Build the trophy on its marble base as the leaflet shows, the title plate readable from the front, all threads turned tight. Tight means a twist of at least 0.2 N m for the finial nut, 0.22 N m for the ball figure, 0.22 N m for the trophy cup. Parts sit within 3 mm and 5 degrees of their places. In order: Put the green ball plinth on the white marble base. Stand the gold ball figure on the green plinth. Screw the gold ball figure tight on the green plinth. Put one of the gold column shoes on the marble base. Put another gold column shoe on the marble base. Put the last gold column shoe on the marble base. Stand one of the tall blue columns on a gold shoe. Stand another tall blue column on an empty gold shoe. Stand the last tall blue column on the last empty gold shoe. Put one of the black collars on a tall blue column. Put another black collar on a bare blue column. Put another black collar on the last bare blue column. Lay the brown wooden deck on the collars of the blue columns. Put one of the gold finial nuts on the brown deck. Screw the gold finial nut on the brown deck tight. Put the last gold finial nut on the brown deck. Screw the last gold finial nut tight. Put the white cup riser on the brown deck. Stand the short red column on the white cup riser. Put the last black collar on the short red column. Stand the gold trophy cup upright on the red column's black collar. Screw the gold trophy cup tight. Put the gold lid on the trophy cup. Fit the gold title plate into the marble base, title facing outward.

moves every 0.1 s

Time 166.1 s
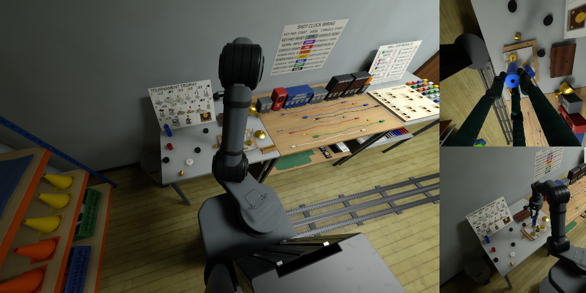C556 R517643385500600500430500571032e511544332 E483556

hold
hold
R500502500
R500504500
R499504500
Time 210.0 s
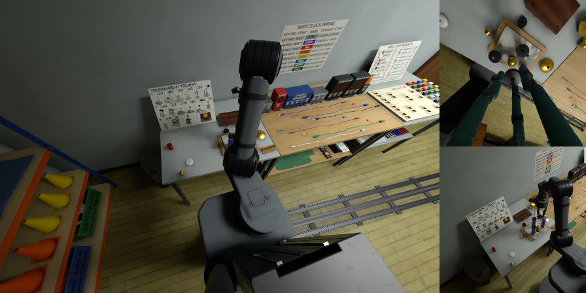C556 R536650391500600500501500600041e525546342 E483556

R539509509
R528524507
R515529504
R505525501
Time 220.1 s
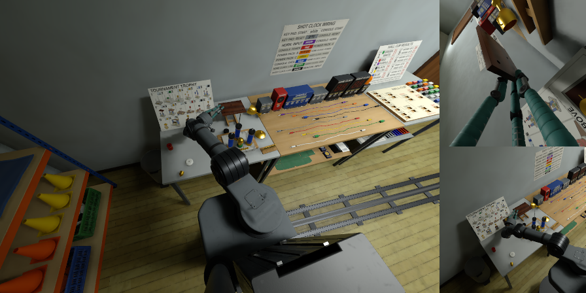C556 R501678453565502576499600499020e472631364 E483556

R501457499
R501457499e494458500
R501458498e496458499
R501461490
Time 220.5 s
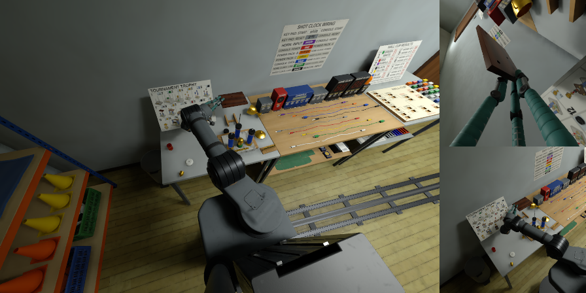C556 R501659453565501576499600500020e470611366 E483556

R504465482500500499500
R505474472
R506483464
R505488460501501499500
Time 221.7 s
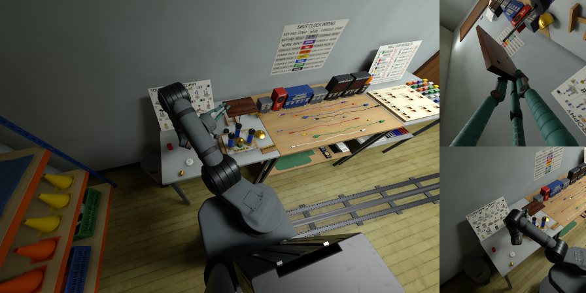C556 R508638406563501578499600499020e461579350 E483556

R505501467e490507488
R504510479e492515495
R502516490e493520502
R501513498e493514505
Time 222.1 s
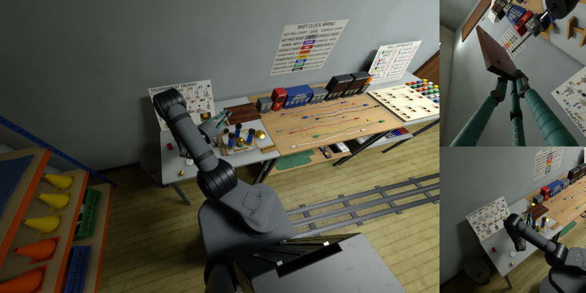C556 R510641397563500578500600500020e458583348 E483556

Re496505503
hold
hold
hold
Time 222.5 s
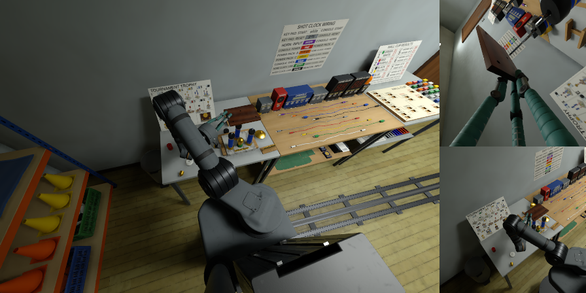C556 R510643397563500577500600500020e457584348 E483556

hold
R500500500
hold
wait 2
R500501500
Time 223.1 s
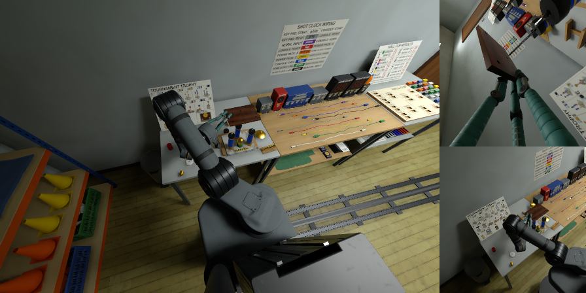C556 R510643397563500577500600500020e457585348 E483556

R501502501500501499500
R501503501499502499500
R501504501
R501504501
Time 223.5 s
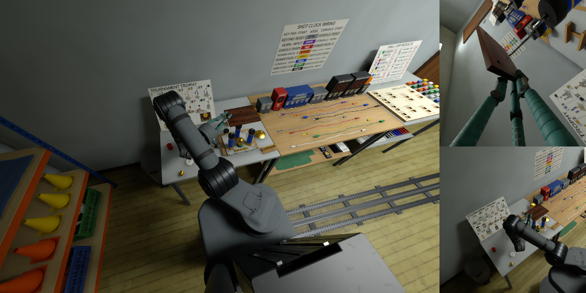C556 R510644397565501576500600499020e456585348 E483556

R501504501
R500505500
R499505499
R499503499
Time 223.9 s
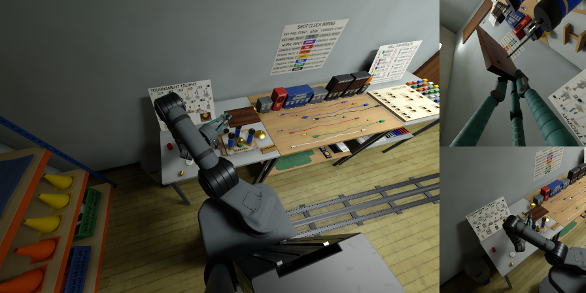C556 R510646397565501576500600499020e456588349 E483556

R500501500
hold
R500499500500501499500
hold
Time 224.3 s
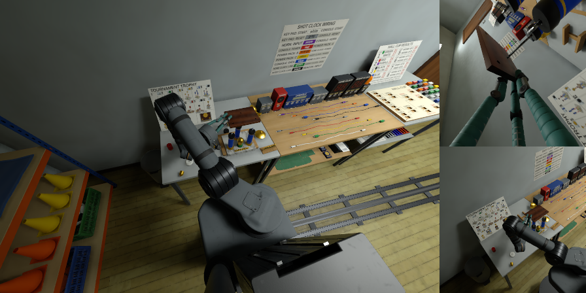C556 R510647397565501576500600499020e456588349 E483556

hold
R500510500
R501520500
R500525500
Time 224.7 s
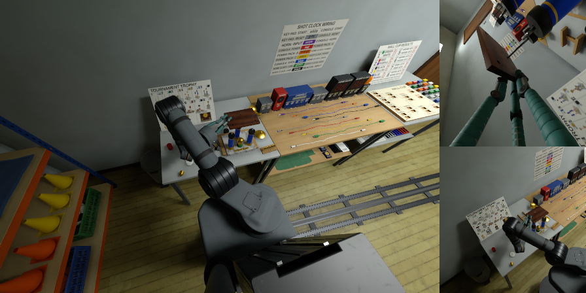C556 R510651397565500576501600499020e455593351 E483556

R500525500
R500523499
R500519499
R500511500
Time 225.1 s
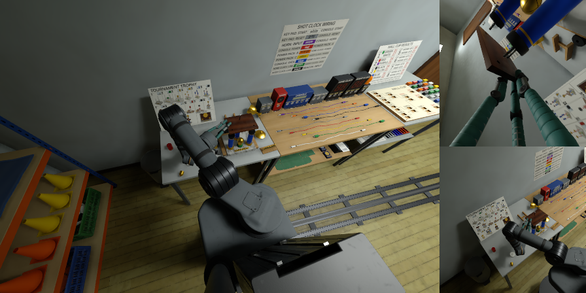C556 R510661397565500576501600499020e454604352 E483556

hold
hold
hold
hold
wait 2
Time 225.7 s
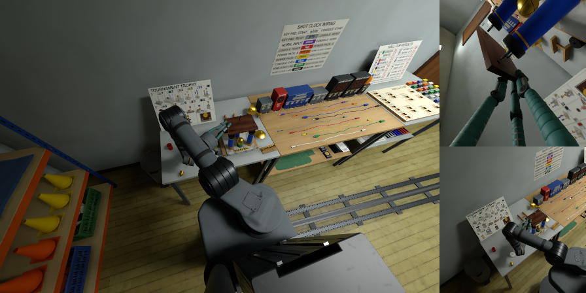C556 R510662397565501576500600499020e454604352 E483556

R500501499
R499503499500499500500
R499504499
R499505500
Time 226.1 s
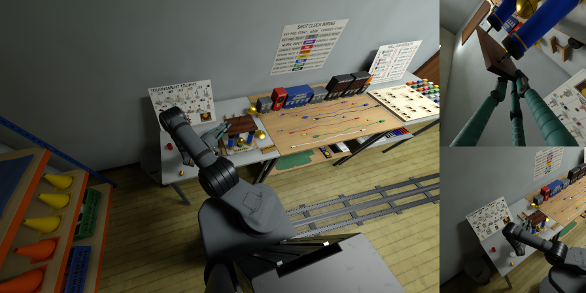C556 R510663397565501576500600499020e454605352 E483556

R499506500
R499506500
R499505500
R499505500
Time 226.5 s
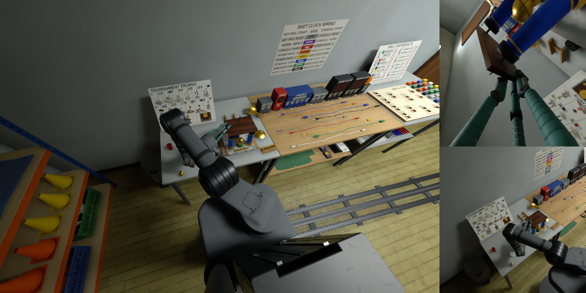C556 R510666397565501576500600499020e454608352 E483556

R499505499
R499505499
R499506500
R499506499
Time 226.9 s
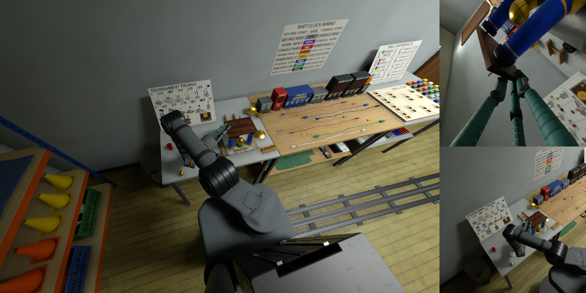C556 R510668397565501576500600499020e453610352 E483556

R499505499
R500500500500500499500
hold
hold
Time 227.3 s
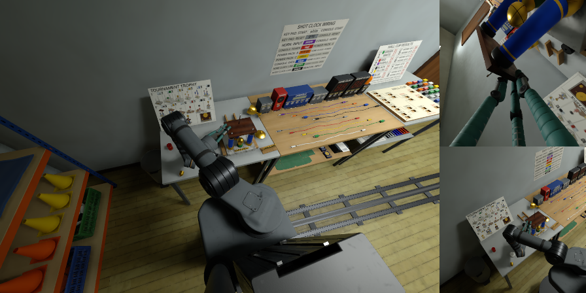C556 R510669397565501576501600499020e454611352 E483556

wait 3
R500499499
R499500499500500500500
R499502499
R499503499
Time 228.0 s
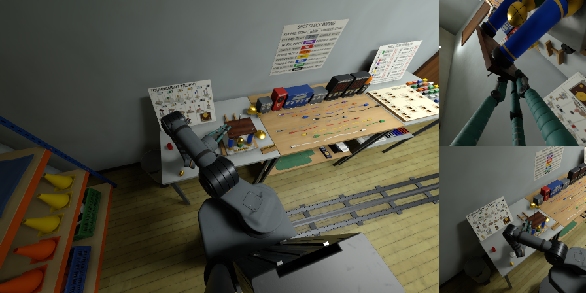C556 R510669397565501576500600499020e453611352 E483556

R499503499
R499503499
hold
hold
R500500500500500499500
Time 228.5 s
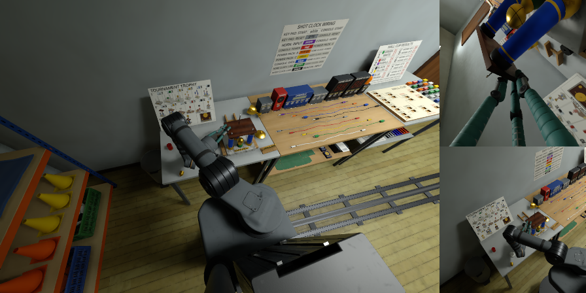C556 R510670397565500576501600499020e453612352 E483556

hold
hold
hold
R500500500500500500511
hold
